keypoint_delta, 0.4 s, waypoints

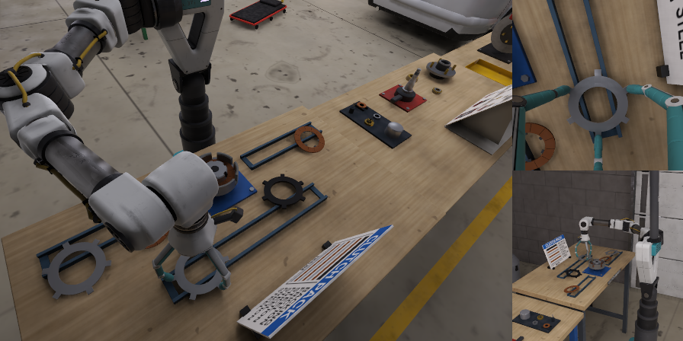R -77 594 225, 0 100 0, -13 0 -99, 114, tips 0 -61 199, 55 32 200, -55 33 199. Base. Camera 621, 6 76 65, 100 -8 0

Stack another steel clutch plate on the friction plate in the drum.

R501433537492499487509499515t500523499i473484499m530482498 B500500500
